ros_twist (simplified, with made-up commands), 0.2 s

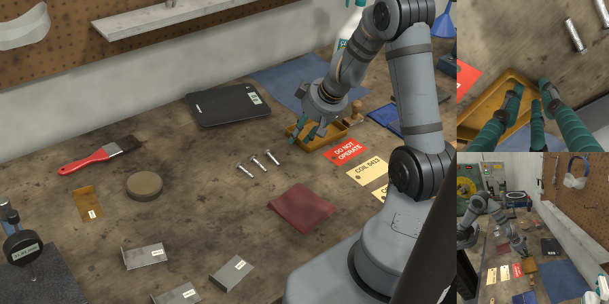R 544 -237 27, 38 0 -93, 0 100 0, 30. Base. Camera -207 590 917, 59 -47 -66, -59 -81 5

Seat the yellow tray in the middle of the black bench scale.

twist: {linear: {x: 0.005, y: -0.004, z: 0.004}, angular: {x: 0.00, y: 0.00, z: 0.00}}
gripper: {position: 0.030}
cmd_vel: {linear: {x: 0.000, y: 0.000}, angular: {z: 0.00}}
